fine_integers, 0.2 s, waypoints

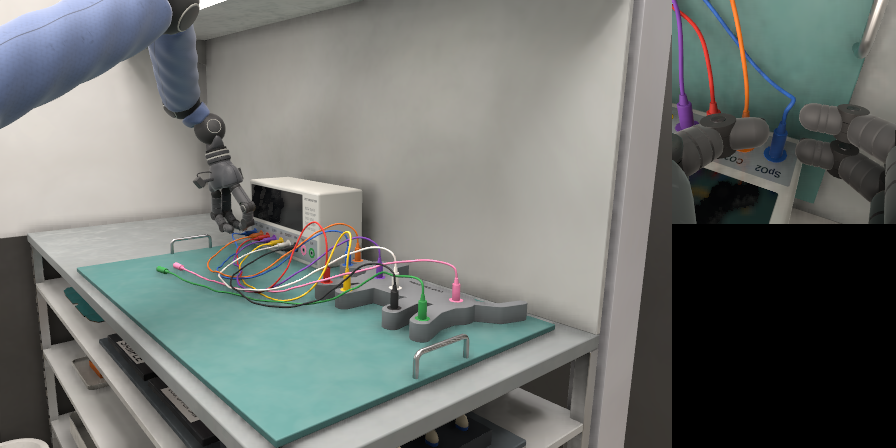R 895 36 947, 10 -27 -96, 17 95 -25, 21, tips 0 -23 159, 15 21 160, -15 21 160. Base. Camera -10 -1005 1230, 76 62 -19, 63 -78 0
89471,3553,94723,2295,29835,-3918,2109,0,-2297,15921,1517,2074,15988,-1517,2050,15991,0,0,0

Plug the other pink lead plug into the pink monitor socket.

85991,3337,95989,-690,30034,-3412,2014,0,-2209,15819,1517,2075,15982,-1517,2037,15999,0,6,6
